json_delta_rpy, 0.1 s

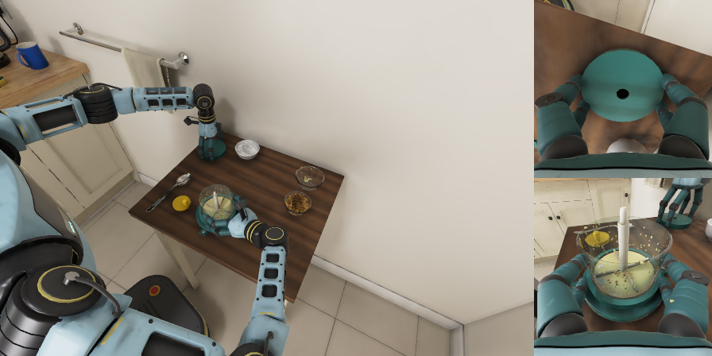R 427 -111 41, -1 96 -30, 100 1 0, 89, tips 19 -51 131, 19 54 132, -19 58 131, -19 -57 132. L 605 153 16, 0 0 -100, 87 50 0, 94, tips 21 54 131, 19 -56 131, -19 -54 132, -19 54 132. Base. Camera 190 -484 679, 51 42 -75, 67 -74 3

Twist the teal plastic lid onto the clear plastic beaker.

{"right": {"grip": 0.67}, "left": {"position": {"x": -0.8, "y": -1.1, "z": 3.2}, "grip": 0.71}}
